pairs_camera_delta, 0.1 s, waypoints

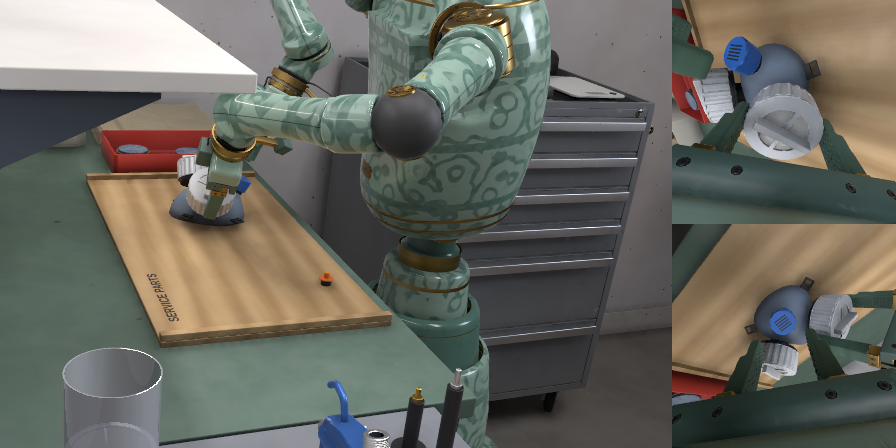R -151 -124 1546, -49 86 10, -2 10 -99, 49. L -205 -55 1476, -33 54 78, -2 82 -58, 78. Base. Camera 570, 11 -93 -35

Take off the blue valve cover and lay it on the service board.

R: position x=+6 y=+10 z=+0 rotation rx=+14.4 ry=-23.3 rz=+0.7 | L: position x=+2 y=+0 z=+1 rotation rx=-0.3 ry=+0.2 rz=-0.6 grip=-13 | base forward=+0 left=+0 turn_left=+0.0
